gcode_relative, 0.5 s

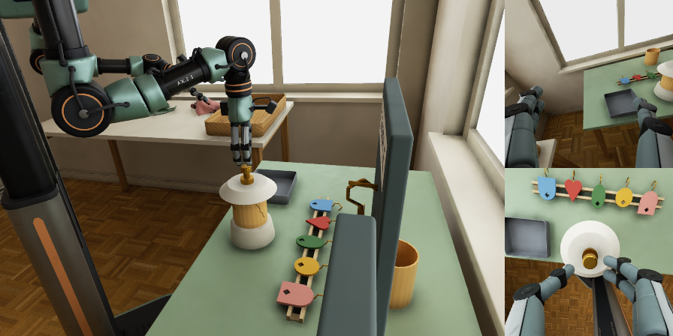R 364 -229 249, 1 1 -100, -59 -80 -1, 42, tips 0 -30 146, 12 29 147, -12 29 147. L 461 202 323, 69 -65 -32, -73 -62 -29, 126, tips 0 75 145, 12 -74 147, -12 -74 147. Base. Camera 56 -900 578, 39 81 -45, 88 -47 -8

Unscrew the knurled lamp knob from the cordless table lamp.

T1 G91 G1 X-0.6 Y-0.9 Z-1.5 A0.0 B0.0 C0.0 S40.8
T1 M100 (thumb) 0.0 1.3 -0.1
T1 M100 (index) 0.0 -1.4 -0.1
T1 M100 (middle) 0.0 -1.4 -0.1
T2 G91 G1 X-0.2 Y-0.3 Z0.1
